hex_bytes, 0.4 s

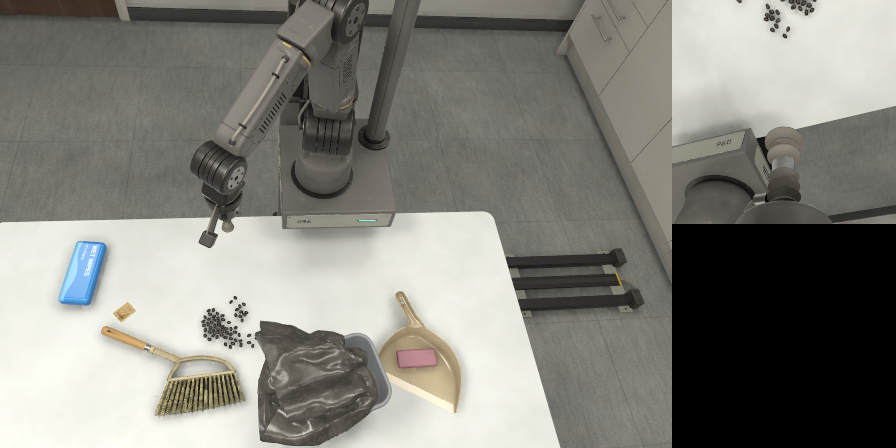R -122 933 557, 0 100 0, -100 0 -4, 40. Camera 1266, 9 85 53, 99 -10 0

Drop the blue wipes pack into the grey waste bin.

73CC14A657FC80782D000
